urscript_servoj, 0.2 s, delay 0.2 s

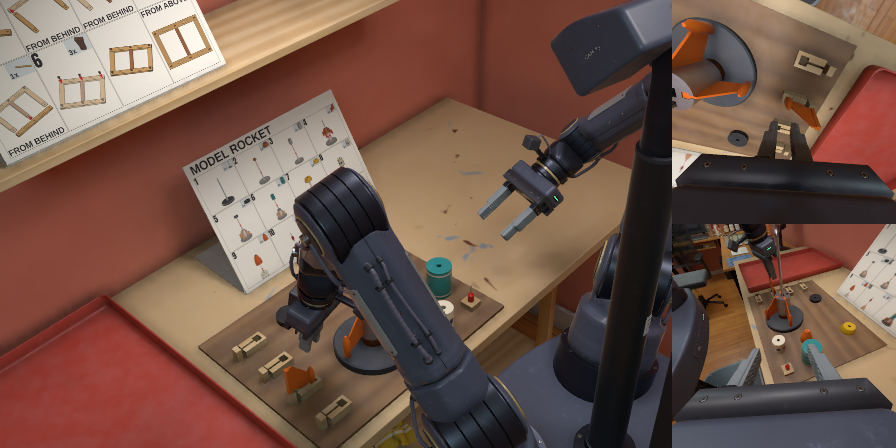R joints 67 20 33 116 32 59 50, 374 -256 199, 26 80 -53, 95 -31 0, 66. L joints -18 33 -6 112 -41 34 58, 468 149 127, 23 5 -97, -24 97 0, 17. Torso joints 538. Base. Camera -367 759 1167, 61 -51 -61, -69 -72 -8
servoj([1.1651, 0.3544, 0.5687, 2.0190, 0.5650, 1.0361, 0.8678]) # right
rq_move(101) # right
servoj([-0.3067, 0.5764, -0.1105, 1.9482, -0.7234, 0.5909, 1.0185]) # left
rq_move(215) # left
set_torso([0.538])
set_base([0.000, 0.000, 0.0000])

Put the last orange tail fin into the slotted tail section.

servoj([1.1652, 0.3569, 0.5681, 2.0190, 0.5643, 1.0346, 0.8663]) # right
servoj([-0.4269, 0.6430, -0.2419, 1.8943, -0.6746, 0.6700, 1.5036]) # left
rq_move(208) # left
set_torso([0.539])
